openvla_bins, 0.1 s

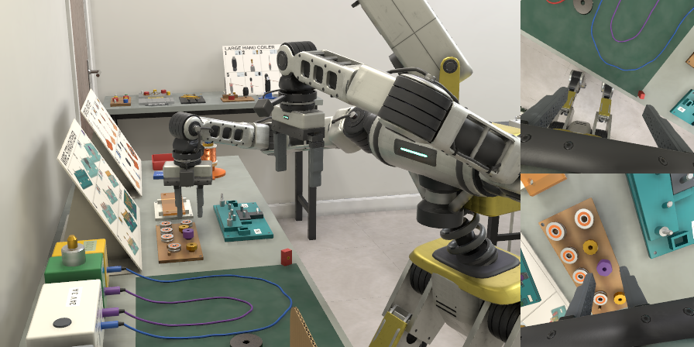R -168 92 1562, 1 96 29, 100 -2 2, 37. L 69 -3 1220, 1 96 28, -48 -24 84, 110. Base. Camera 1413, -1 -96 -28

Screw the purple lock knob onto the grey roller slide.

128 133 129 128 128 128 85 128 128 128 128 128 128 255 128 128 128
